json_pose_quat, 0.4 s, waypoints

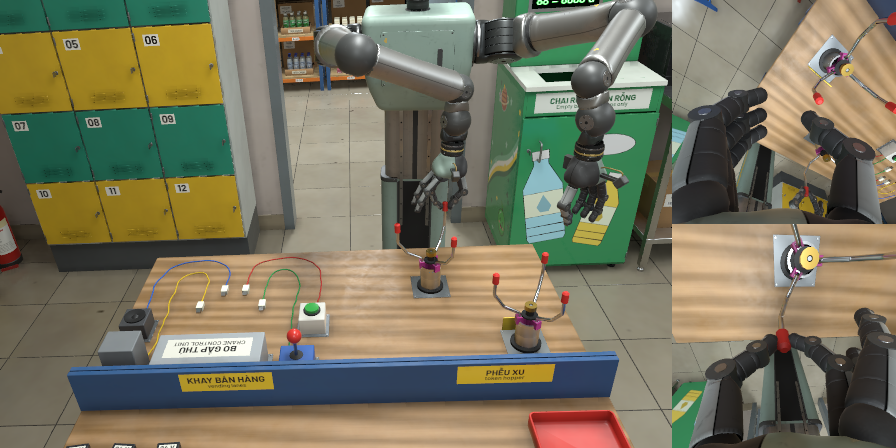R 340 80 215, 6 -8 -100, 17 -98 9, 7, tips 0 -14 144, 23 78 145, 0 11 146, -23 78 144. L 543 363 300, -1 -1 -100, 62 -78 0, 37, tips 0 28 145, 23 -26 147, 0 -26 146, -23 -26 146. Base. Camera 1760 -17 996, -85 -12 -51, -11 99 -5
{"right": {"position": [0.340, 0.080, 0.215], "rotation": [0.042, 0.995, 0.089, 0.026], "gripper": 0.007, "thumb": [0.000, -0.014, 0.144], "index": [0.023, 0.078, 0.145], "middle": [0.000, 0.011, 0.146], "ring": [-0.023, 0.078, 0.144]}, "left": {"position": [0.543, 0.363, 0.300], "rotation": [0.003, 0.944, 0.329, -0.005], "gripper": 0.037, "thumb": [0.000, 0.028, 0.145], "index": [0.023, -0.026, 0.147], "middle": [0.000, -0.026, 0.146], "ring": [-0.023, -0.026, 0.146]}, "base": [0.000, 0.000, 0.000]}

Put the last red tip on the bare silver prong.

{"right": {"position": [0.341, 0.081, 0.204], "rotation": [0.041, 0.995, 0.089, 0.025], "gripper": 0.000, "thumb": [0.000, 0.004, 0.135], "middle": [0.000, -0.018, 0.130]}, "left": {"position": [0.544, 0.364, 0.299], "gripper": 0.036}}
